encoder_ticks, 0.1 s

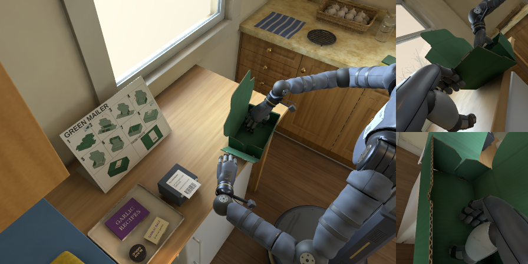R joints 46 29 -63 92 61 -56 -18, 524 -32 908, 4 -1 -100, 39 92 1, 50, tips 15 16 124, 21 80 126, 4 80 125, -12 82 122, -27 83 109. L joints 5 47 -14 85 130 -57 -100, 500 260 944, 38 -56 -74, -24 71 -66, 53, tips 15 -13 125, 21 -81 126, 4 -81 125, -12 -82 122, -28 -84 110. Torso joints 800. Base. Camera 210 882 1957, 38 -53 -76, -81 -58 0
2574,2382,1326,3094,2748,1416,1846,50,15,16,124,21,80,126,4,80,125,-12,82,122,-27,83,109,2109,2586,1894,3019,3523,1404,912,53,15,-13,125,21,-81,126,4,-81,125,-12,-82,122,-28,-84,110,800,0,0,2048

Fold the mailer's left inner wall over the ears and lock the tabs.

2564,2385,1325,3086,2751,1428,1834,55,16,10,125,21,81,126,4,81,126,-12,82,122,-28,83,109,2129,2586,1884,3008,3515,1395,919,53,15,-13,125,21,-82,126,4,-81,125,-13,-82,122,-28,-84,110,799,0,0,2048
